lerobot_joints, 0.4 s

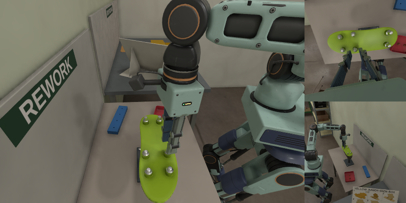R joints -99 67 -95 103 67 89 145, 370 333 257, 1 1 -100, 50 -87 0, 30. Torso joints 365. Base. Camera 345 608 576, 21 -78 -58, -96 -28 2
{"j1.pos": -98.6, "j2.pos": 66.7, "j3.pos": -95.5, "j4.pos": 102.9, "j5.pos": 66.8, "j6.pos": 89.1, "j7.pos": 144.6, "grip.pos": 21, "t1.pos": 364.8, "forward.pos": 0.0, "left.pos": 0.0, "turn_left.pos": 0.0}

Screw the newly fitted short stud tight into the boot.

{"j1.pos": -105.5, "j2.pos": 65.1, "j3.pos": -105.4, "j4.pos": 111.3, "j5.pos": 68.9, "j6.pos": 88.7, "j7.pos": 140.3, "grip.pos": 27, "t1.pos": 365.2, "forward.pos": -0.1, "left.pos": -0.1, "turn_left.pos": 0.0}
